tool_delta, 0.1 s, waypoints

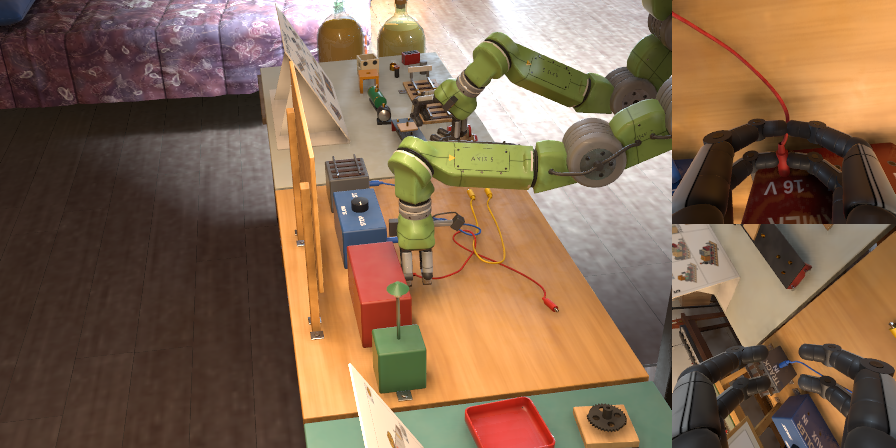R 166 818 1760, -53 79 32, 67 62 -41, 29, tips 18 -22 131, 18 22 130, -18 22 131, -18 -23 130. L 106 940 1348, 1 100 0, 0 0 -100, 0, tips 18 8 131, 18 -4 131, -18 -12 129, -18 10 129. Base. Camera 970, -3 51 86, 100 5 0

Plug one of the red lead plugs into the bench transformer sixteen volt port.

R499499502500500500499i500501500m500500500r500500500 L495500498500500500500t500484487i500525478m500524482r500476484 B500500500
